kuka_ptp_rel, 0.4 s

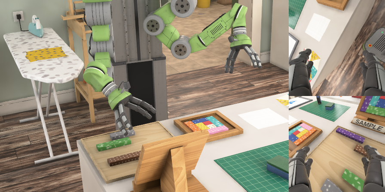R joints 12 -6 46 81 72 -105 79, 612 -144 94, 57 53 -63, 68 -73 0, 126, tips 18 -77 145, 18 77 145, -18 77 145, -18 -77 145. L joints 65 -57 91 94 103 -161 59, 302 398 130, 47 -9 -88, -74 -59 -33, 126, tips 18 74 147, 18 -74 147, -18 -74 147, -18 74 147. Torso joints 713. Base. Camera 2163 -430 857, -90 18 -39, 22 97 -6

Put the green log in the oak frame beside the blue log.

R: PTP_REL {A1 3.32, A2 -4.10, A3 0.03, A4 4.00, A5 -11.26, A6 7.86, A7 5.66}
